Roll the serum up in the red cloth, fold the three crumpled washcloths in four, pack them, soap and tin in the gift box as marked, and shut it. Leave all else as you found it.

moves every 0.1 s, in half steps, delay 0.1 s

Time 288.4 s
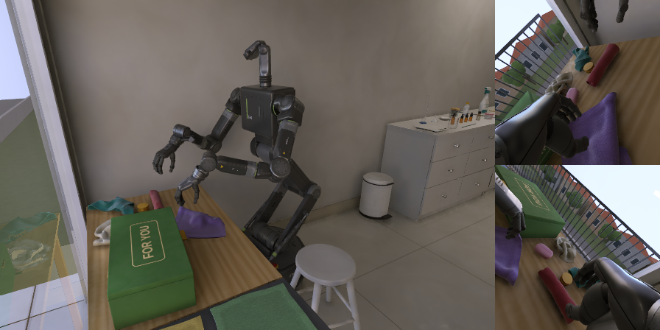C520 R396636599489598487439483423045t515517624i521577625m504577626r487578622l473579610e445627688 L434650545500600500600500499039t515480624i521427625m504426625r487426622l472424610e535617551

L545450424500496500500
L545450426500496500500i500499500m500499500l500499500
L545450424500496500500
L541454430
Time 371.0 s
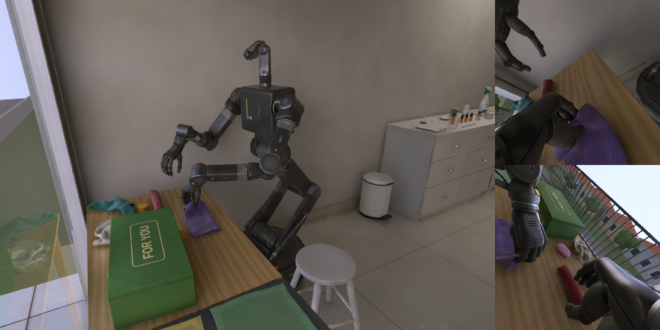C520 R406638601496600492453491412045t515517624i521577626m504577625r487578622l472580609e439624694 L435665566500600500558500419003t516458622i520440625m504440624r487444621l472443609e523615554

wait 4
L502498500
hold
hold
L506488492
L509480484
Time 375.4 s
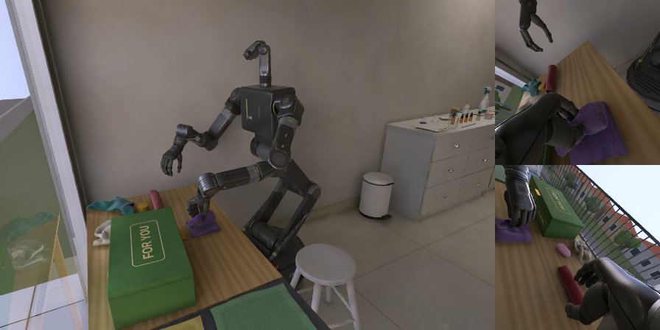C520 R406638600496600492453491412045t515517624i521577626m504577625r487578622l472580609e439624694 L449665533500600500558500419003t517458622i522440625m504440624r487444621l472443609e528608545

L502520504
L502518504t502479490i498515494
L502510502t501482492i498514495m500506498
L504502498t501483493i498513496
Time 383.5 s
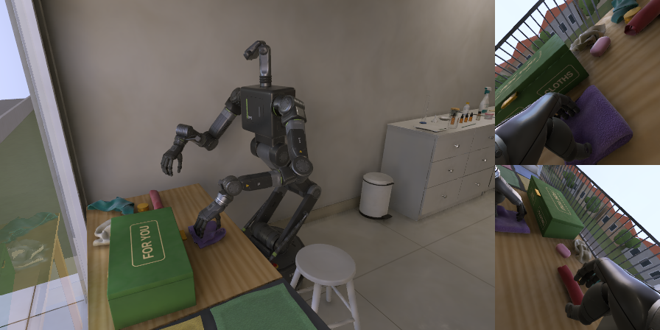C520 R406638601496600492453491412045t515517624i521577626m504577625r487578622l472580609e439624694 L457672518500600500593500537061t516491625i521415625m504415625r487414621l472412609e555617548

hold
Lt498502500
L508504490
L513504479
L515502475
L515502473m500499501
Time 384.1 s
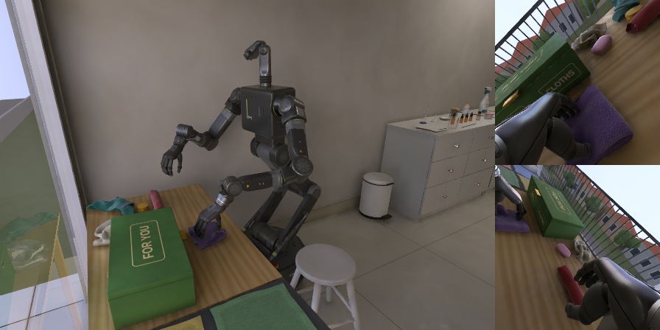C520 R406638601496600492453491412045t515517624i521577626m504577625r487578622l472580609e439624694 L458672515500600500593500537062t515491625i521415625m504415625r487414621l472412609e555616547

L519502463t498502499
L524502449i500499501
L528502443
L528502443
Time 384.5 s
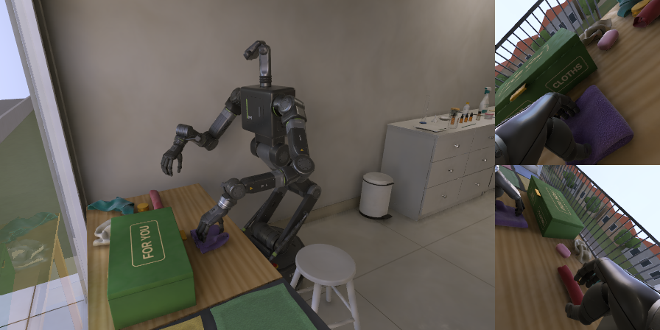C520 R406638601496600492453491412045t515517624i521577626m504577625r487578622l472580609e439624694 L462672507500600500593500537062t514492624i521414626m504414625r487414621l472412609e556613544

L528502443t500501500m499499500
L528502441
L528502441i499500499
L528502443
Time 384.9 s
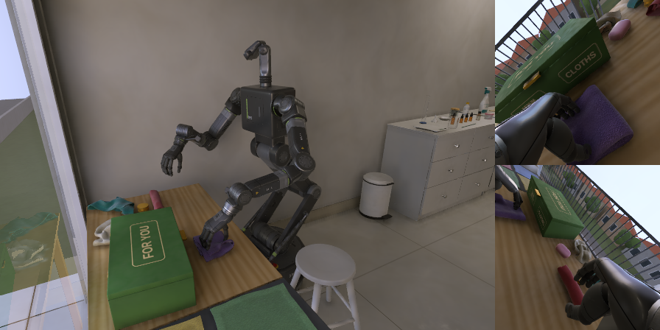C520 R406638601496600492453491412045t515517624i521577626m504577625r487578622l472580609e439624694 L467672496500600500593500537063t514492624i521414626m504414625r487414621l472412609e555611543

L528502443
L524502447
L517502467
hold
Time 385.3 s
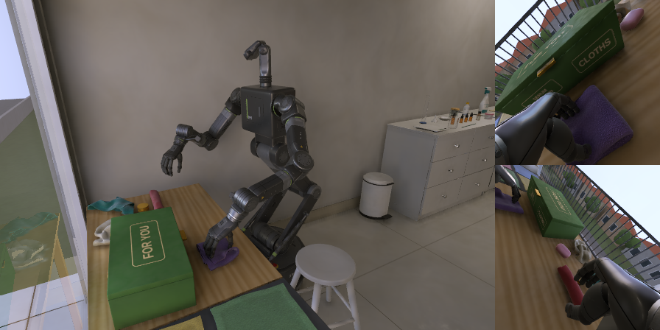C520 R406638601496600492453491412045t515517624i521577626m504577625r487578622l472580609e439624694 L472672484500600500593500537063t515492624i521414625m504414625r487414621l472412609e552608540

hold
hold
L502484500i500501500
L502468500t500501501
L502458500m501500500
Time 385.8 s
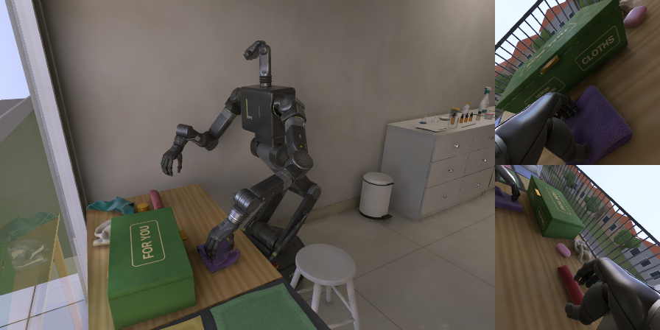C520 R406638600496600492453491412045t515517624i521577626m504577625r487578622l472580609e439624694 L472670483500600500593500537063t514492624i521415625m503414625r487414621l472412609e553607540

L500452504500500502500t501499500
L489436524498504506500
L478426545496510510500m500501500
L472420553496512512500
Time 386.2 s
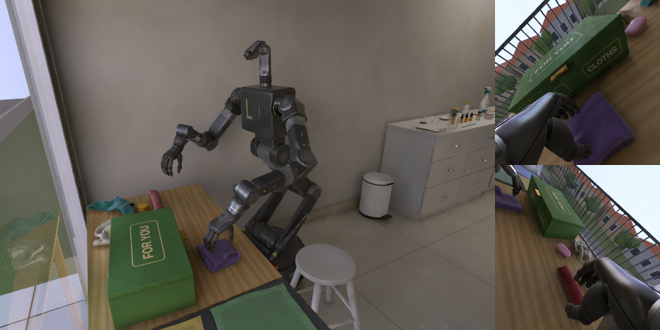C520 R406638600496600492453491412045t515517624i521577626m504577625r487578622l472580609e439624694 L471659486498600499594503535062t515492624i521415625m504414625r487414621l472412609e559605538

L474420553496512512500
L472418551496514512500e520480491
L470422553496512512500t500499500r501502500l500501500
L458432560498510512500i500501500m500501500
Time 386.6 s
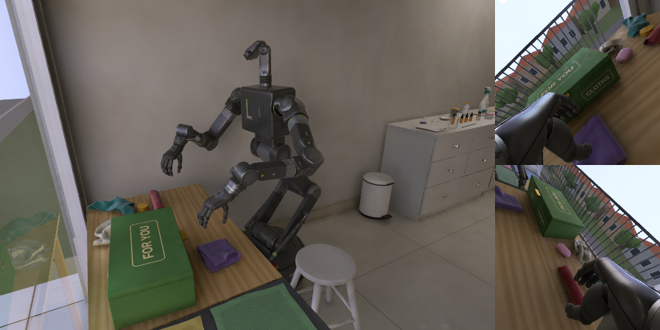C520 R406638600496600492453491412045t515517624i521577626m504577625r487578622l472580609e439624695 L464642496489599496596512525062t515492624i521415625m504415625r487414621l472412609e563601537

L449442566498508512500t500497500i500502500m500503500r500503500l500502500
L441446568498508512500t500495500i500503500m500501500r500502500
L441446568499508514500t500498500m500502500r500502500l500503500
L441448568499506514500t500496500i500502500r500502500
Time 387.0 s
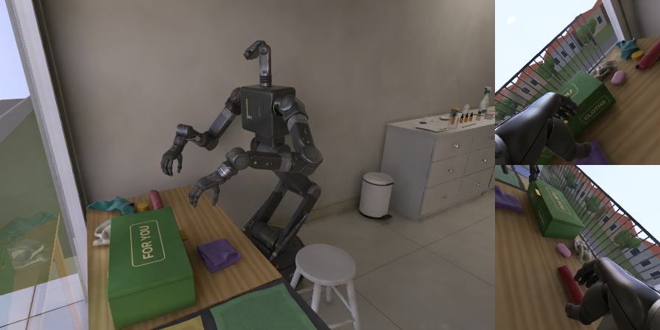C520 R406638600496600492453491412045t515517624i521577626m504577625r487578622l472580609e439624695 L453630510479598496596521519056t515488624i521417625m504416625r487417621l472415609e558603537

L443448568498506512500t500492500i500505500m500503500r500503500l500503500
L443448568498506512500t499500500i501500500m500501500
L441446570497506514500t500495500i500504500m500503500r500503500l500502500
L441446570497508514500t500501500i500501500
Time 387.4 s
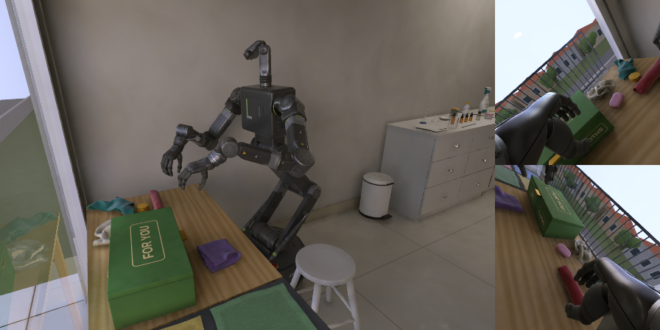C520 R406638600496600492453491412045t515517624i521577626m504577625r487578622l472580609e439624694 L440619524470595496594530515050t515484624i521420625m504418625r488419621l472418609e549605539

L446450564498508512500t500497500m500501500
L468468541498504508500t500502500m500502500
L489488514
hold
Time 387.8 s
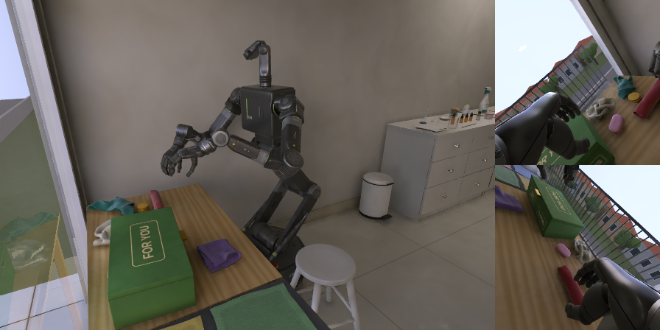C520 R406638601496600492453491412045t515517624i521577626m504577625r487578622l472580609e439624694 L430611535463593495592537510047t515483624i521422625m504421625r488421621l472419609e542606540

L502498500
R498498498t500499500
R477494479498498502500
R456488458494494502500m500501500
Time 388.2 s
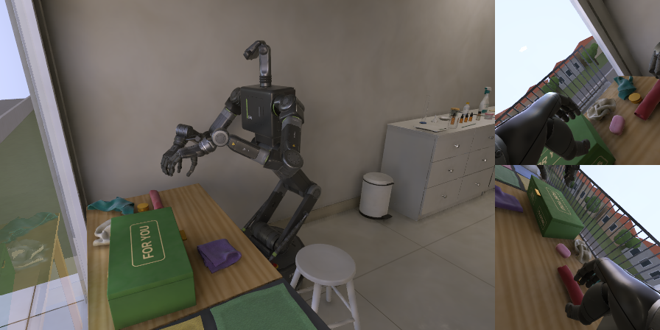C520 R405638600496600492453491412045t515517624i521577626m504577625r487578622l472580609e438623693 L430611534463593495592537511048t515485624i521422625m504422625r488421621l472419609e542606540

R448486446490494504500
R446486446490494504500i500501500r500501500
R448486446490496504500
R446484446490496504500t500499500l500501500
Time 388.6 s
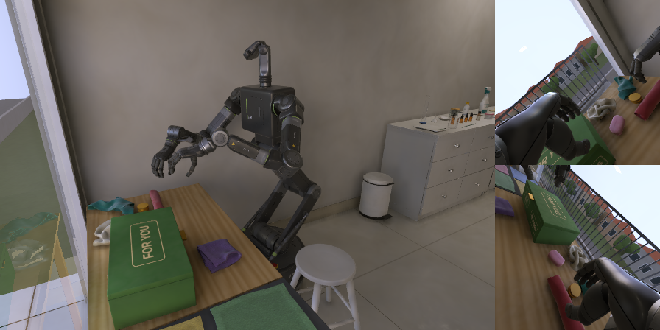C520 R394636588494599486457485411046t515517624i521577626m504578625r487578622l472580609e434618683 L430611534463593495592537511048t515485624i521422625m504422625r488421621l472419609e542606540

R448486448490494504500
R448486448490494506500m500501500
R446486446490494506500
R450486450492496504500
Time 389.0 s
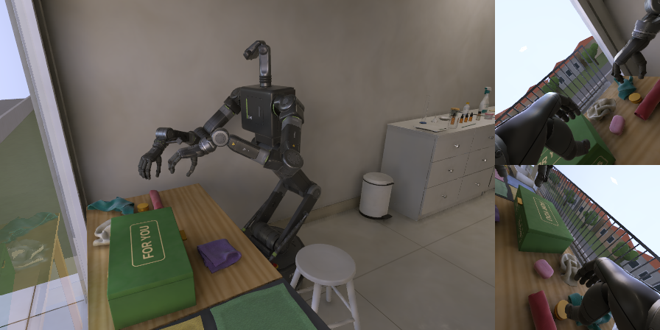C520 R382633576491597479462478410047t515516624i521578626m504578625r487579622l472581609e431610672 L430611534463593495592537511048t515485624i521422625m504422625r488421621l472419609e542606540

R469490469494498502500
hold
hold
hold
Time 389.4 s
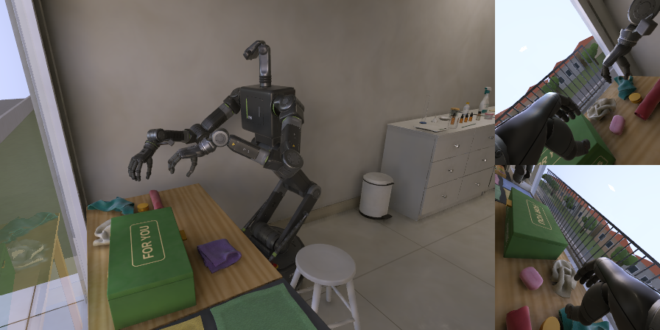C520 R377632570491597476463474411047t515516624i521578626m504578625r487579622l472581609e430606668 L430611534463593495592537511048t515485624i521422625m504422625r488421621l472419609e542606540

hold
R500498502
R500496502
hold
Re496510500 L502494504e496506496
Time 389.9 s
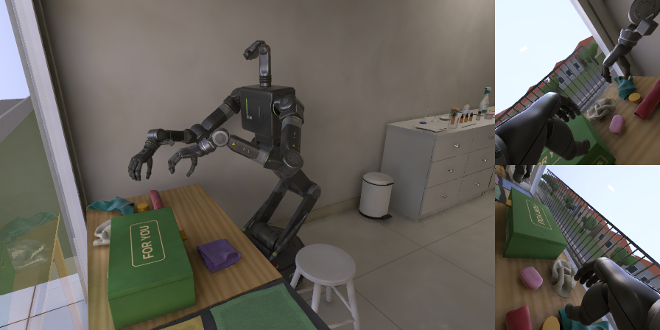C520 R377632570491597476463474411047t515516624i521578626m504578625r487579622l472581609e430606668 L430611534463593495592537511048t515485624i521422625m504422625r488421621l472419609e542606540

Re494516500 Le494512492
Re492520498 Le492514492
R500492500e490518498 Le490514490
Re488524498 Le488518490
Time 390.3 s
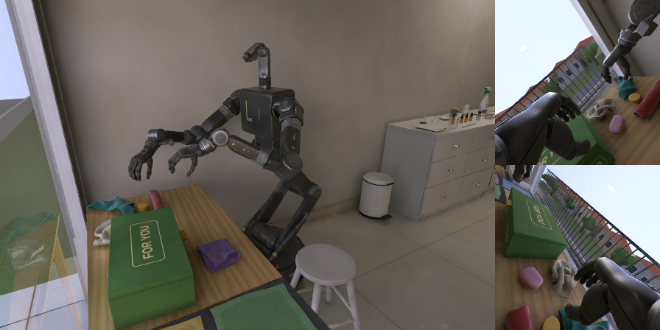C520 R377632570491597476463474411047t515516624i521578626m504578625r487579622l472581609e428610668 L430611534463593495592537511048t515485624i521422625m504422625r488421621l472419609e541609538

R500494502e486528499 L500496502e486522489
Re486530497 L500494502e485524487
Re484532497 Le483524487
R502494502e484534495 Le481526485
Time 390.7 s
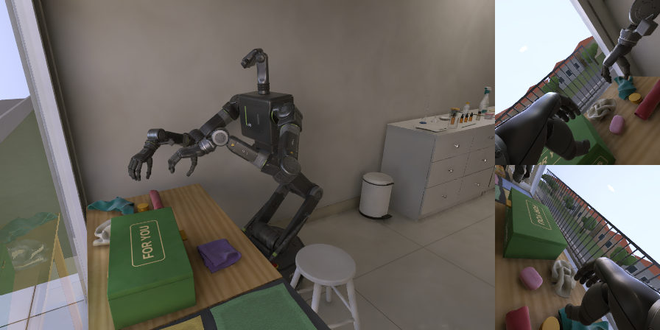C520 R377632570491597476463474411047t515516624i521578626m504578625r487579622l472581609e425617668 L430611534463593495592537511048t515485624i521422625m504422625r488421621l472419609e538614536

Re482536495 Le479528485
Re480534493 Le479528483
Re480534493 Le477528483
Re480534491 Le477528483
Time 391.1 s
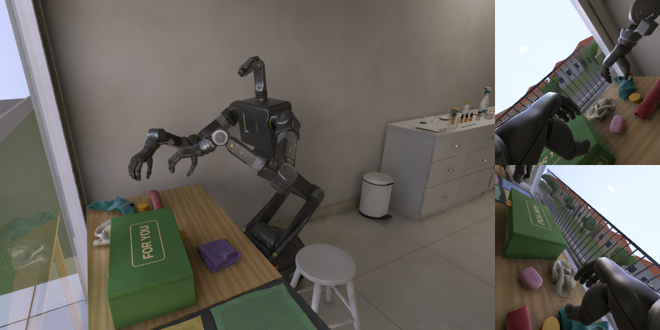C520 R377632570490597476463474411047t515516624i521578626m504578625r487579622l472581609e421624666 L430611534463593495592537511048t515485624i521422625m504422625r488421621l472419609e534620532

Re480534489 Le475526483
Re480534489 Le475526483
Re478534489 Le473526483
Re477534487 Le471526483
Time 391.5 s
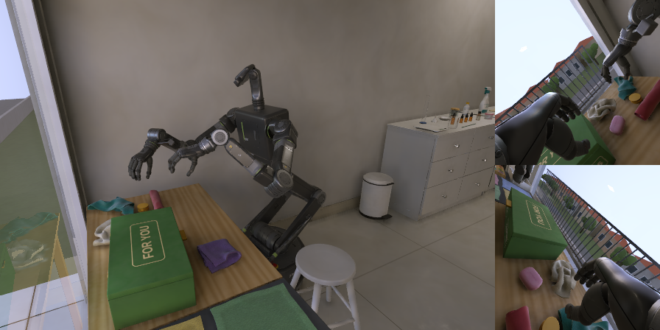C520 R377632570490597476463474411047t515516624i521578626m504578625r487579622l472581609e416632664 L430611534463593495592537511048t515485624i521422625m504422625r488421621l472419609e528626528

Re477534485 Le471526483
R500498502e479530487 Le471524485
Re482524489 L500498504e475520487
Re486520491 Le480516489
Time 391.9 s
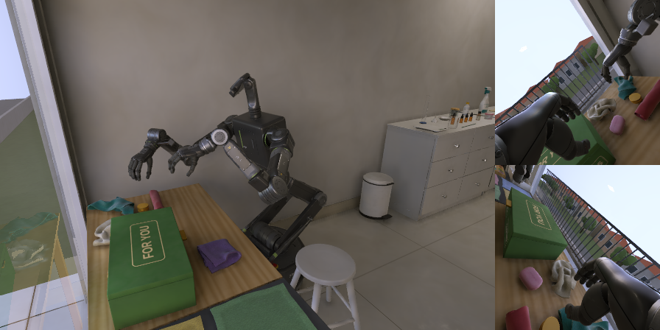C520 R377632570490597476463474411047t515516624i521578626m504578625r487579622l472581609e412638661 L430611534463593495592537511048t515485624i521422625m504422625r488421621l472419609e523631525

R502500504e488518490 Le484514491
R502500502e492514492 L502500502
Re494510494
R502500502
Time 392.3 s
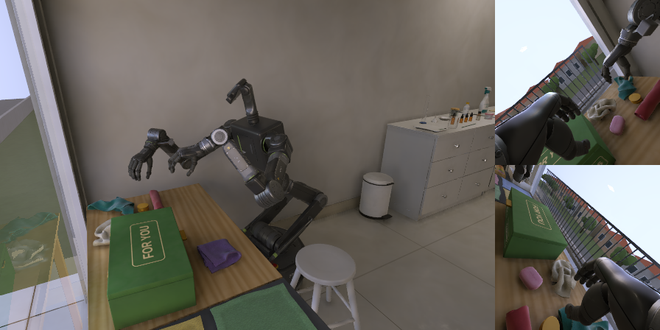C520 R377632570490597476463474411047t515516624i521578626m504578625r487579622l472581609e409641660 L430611534463593495592537511048t515485624i521422625m504422625r488421621l472419609e520633523

hold
R500500502
hold
hold
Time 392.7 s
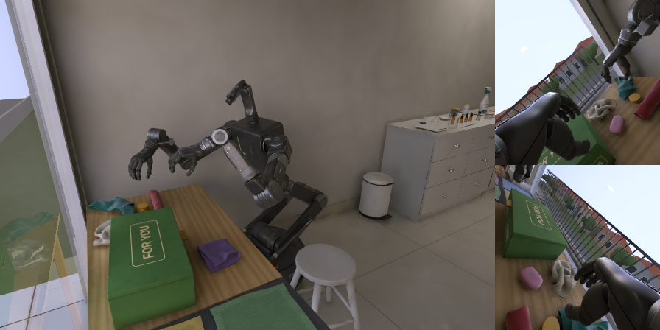C520 R377632570490597476463474411047t515516624i521578626m504578625r487579622l472581609e409641660 L430611534463593495592538511048t515485624i521422625m504422625r488421621l472419609e520633523

hold
R502498502 L500498502
R502496504e496504496 L500496502e492504498
Re492510494 Le486508495
R500498502e488514490 L500496504e482510493
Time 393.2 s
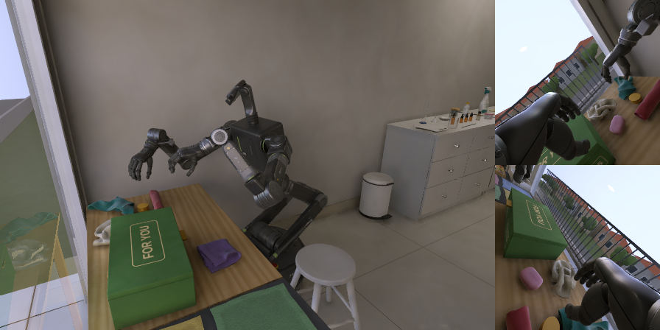C520 R377632570490597476463474411047t515516624i521578626m504578625r487579622l472581609e409642659 L430611534463593495592537511048t515485624i521422625m504422625r488421621l472419609e519634523

Re483516487 Le478512489
R502494502e481520483 Le473514487
Re477524481 L502494502e469518485
Re475524479 Le465516485
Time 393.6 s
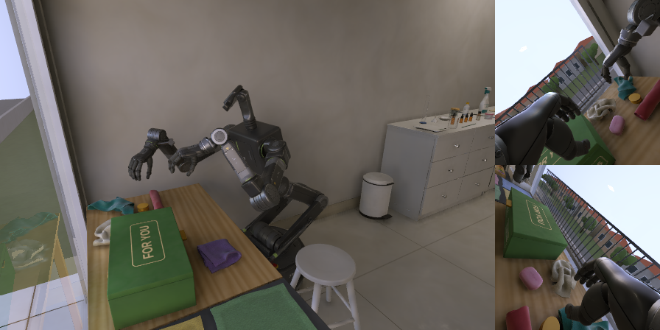C520 R377632570491597476463474411047t515516624i521578626m504578625r487579622l472581609e405646656 L430611535463593495592537511048t515485624i521422625m504422625r488421621l472419609e513637520

R500494504e475526477 Le461518486
Re475524475 L502496504e461518486
Re473524475 Le461518486
R502498502e475524477 Le463516487
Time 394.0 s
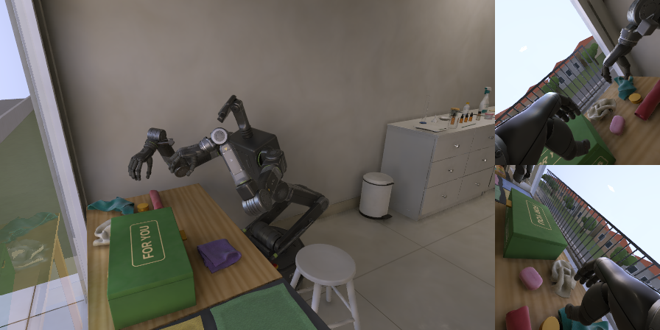C520 R377631570491597476463474411047t515516624i521578626m504578625r487579622l472581609e399652651 L430611534463593495592537511048t515485624i521422625m504422625r488421621l472419609e506640516

Re477522477 L500498502e466514489
R502496502e481518481 Le472512491
R502498502e485516485 Le476512493
R502500502e490514488 L502500502e482510495
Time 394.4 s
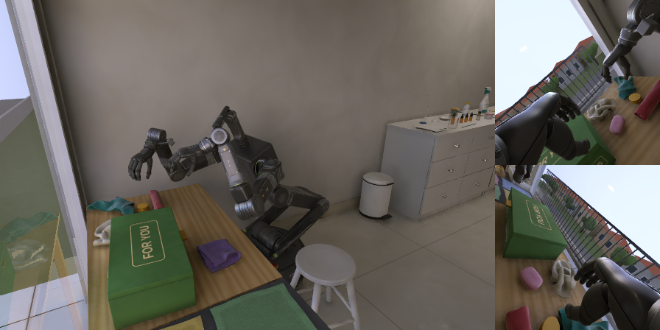C520 R377632570490597476463474411047t515516624i521578626m504578625r487579622l472581609e395655646 L430611534463593495592537511048t515485624i521422625m504422625r488421621l472419609e499642514

R500502502e494512492 L500502502e488510496
L500500502
hold
hold
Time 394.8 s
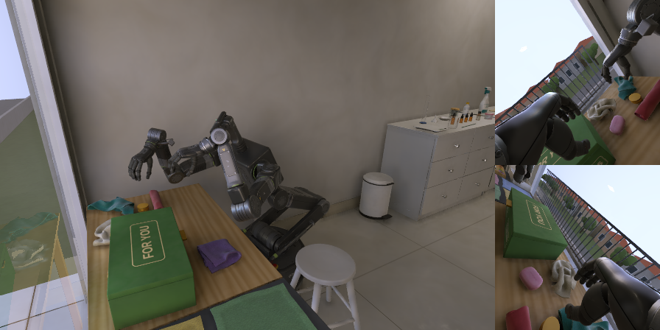C520 R377632570490597476463474411047t515516624i521578626m504578625r487579622l472581609e394656645 L430611534463593495592537511048t515485624i521422625m504422625r488421621l472419609e498643514

R500502502
hold
R498502500
R483518485504494500500e494496510
